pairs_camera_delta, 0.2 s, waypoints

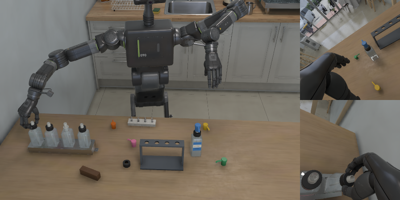R -593 123 1561, 2 81 58, -55 50 -67, 30, tips 15 24 124, 24 67 125, 6 69 125, -10 40 60, -21 39 55. L 298 -103 1573, 2 82 57, -7 -57 82, 96, tips 15 12 123, 21 -106 124, 4 -106 125, -13 -107 122, -28 -104 102. Base. Camera 2014, -2 -82 -57

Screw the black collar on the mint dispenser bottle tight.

R: position x=-1 y=+1 z=+1 rotation rx=+1.0 ry=+40.9 rz=+29.3 grip=-14 thumb thumb_x=+2 thumb_y=+17 thumb_z=-4 index index_x=-1 index_y=-8 index_z=-2 middle middle_x=+0 middle_y=-9 middle_z=-3 ring ring_x=+0 ring_y=+1 ring_z=-3 little little_x=+0 little_y=+1 little_z=-2 | L: position x=+0 y=+0 z=+0 | base forward=+0 left=+0 turn_left=-0.1
